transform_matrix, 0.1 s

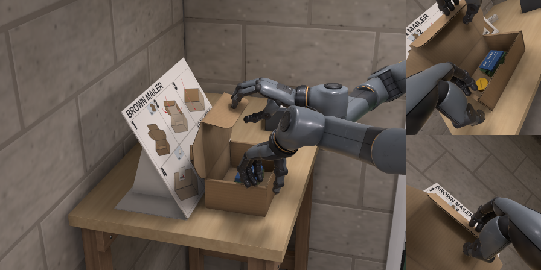R 651 -126 210, 76 -16 -63, 63 -5 78, 32, tips 17 23 123, 26 72 123, 6 71 123, -15 70 121. L 588 33 96, -1 -6 -100, -75 66 -3, 41, tips 17 -18 124, 26 -76 125, 6 -75 124, -15 -77 121. Base. Camera 598 1235 773, 10 -90 -42, -99 -10 -2
right matrix: 0.151 0.628 0.764 0.651 0.986 -0.045 -0.158 -0.126 -0.065 0.777 -0.626 0.210; gripper: 0.032; thumb: 0.017 0.023 0.123; index: 0.026 0.072 0.123; middle: 0.006 0.071 0.123; ring: -0.015 0.070 0.121
left matrix: -0.665 -0.746 -0.011 0.588 -0.744 0.665 -0.063 0.033 0.055 -0.034 -0.998 0.096; gripper: 0.041; thumb: 0.017 -0.018 0.124; index: 0.026 -0.076 0.125; middle: 0.006 -0.075 0.124; ring: -0.015 -0.077 0.121
base: 0.000 0.000 0.000

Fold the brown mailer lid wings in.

right matrix: 0.140 0.742 0.655 0.642 0.989 -0.069 -0.134 -0.125 -0.054 0.667 -0.743 0.234; gripper: 0.029; thumb: 0.017 0.025 0.124; index: 0.026 0.070 0.125; middle: 0.006 0.070 0.123; ring: -0.015 0.069 0.121
left matrix: -0.665 -0.747 -0.013 0.589 -0.745 0.664 -0.063 0.033 0.055 -0.032 -0.998 0.095; middle: 0.006 -0.076 0.125; ring: -0.015 -0.076 0.121
